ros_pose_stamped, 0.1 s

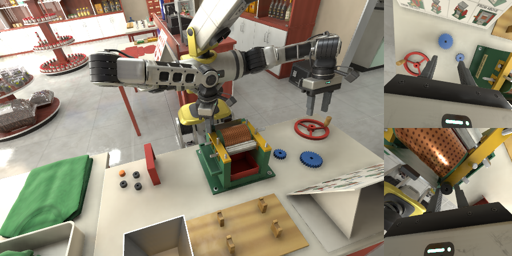R 261 -53 198, -1 0 -100, 87 -49 -1, 31. L 343 327 233, 21 1 -98, 4 -100 0, 50. Base. Camera 810 -192 661, -77 10 -63, 21 97 -11
right_pose: {position: {x: 0.2612, y: -0.0533, z: 0.1984}, orientation: {x: -0.862, y: -0.506, z: 0.003, w: 0.002}}
right_gripper: {position: 0.0311}
left_pose: {position: {x: 0.3433, y: 0.3272, z: 0.2332}, orientation: {x: -0.994, y: -0.020, z: -0.103, w: 0.002}}
left_gripper: {position: 0.0501}
base: {forward: 0.0000, left: 0.0000, turn_left: 0.000}

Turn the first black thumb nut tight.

right_pose: {position: {x: 0.2715, y: -0.0347, z: 0.1985}, orientation: {x: -0.863, y: -0.506, z: 0.001, w: 0.000}}
right_gripper: {position: 0.0290}
left_pose: {position: {x: 0.3440, y: 0.3272, z: 0.2327}, orientation: {x: -0.995, y: -0.020, z: -0.102, w: 0.002}}
base: {forward: -0.0001, left: 0.0000, turn_left: 0.000}
